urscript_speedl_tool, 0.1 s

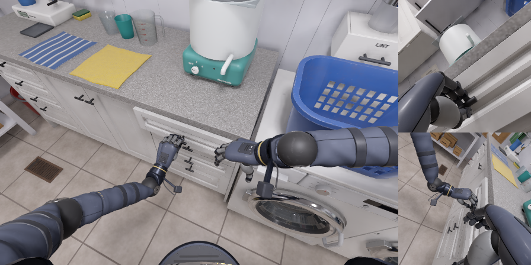R 99 523 244, 0 100 0, -83 0 55, 85, tips 15 -3 125, 21 96 126, 4 97 126, -13 97 122, -28 98 106. L -79 694 454, 37 44 82, -18 90 -40, 2, tips 15 -40 124, 21 -59 125, 3 -57 125, -13 -59 121, -27 -56 109. Base. Head 0 54. Camera 727, 0 81 59, 100 0 0

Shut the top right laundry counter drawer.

speedl(in_tool([0.000, 0.000, 0.000, 0.00, 0.00, 0.00]), a=5) # right
rq_move(30) # right
set_thumb([0.000, 0.000, 0.000]) # right
set_index([0.000, 0.000, 0.000]) # right
set_middle([0.000, 0.000, 0.000]) # right
set_ring([0.000, 0.000, 0.000]) # right
set_little([0.000, 0.000, 0.000]) # right
speedl(in_tool([-0.002, -0.046, 0.093, 0.00, 0.00, 0.00]), a=5) # left
rq_move(255) # left
set_thumb([0.000, 0.000, 0.000]) # left
set_index([0.000, 0.000, 0.000]) # left
set_middle([0.000, 0.000, 0.000]) # left
set_ring([0.000, 0.000, 0.000]) # left
set_little([0.000, 0.000, 0.000]) # left
set_base([0.000, 0.000, 0.00])
set_head([0.00, 0.00])
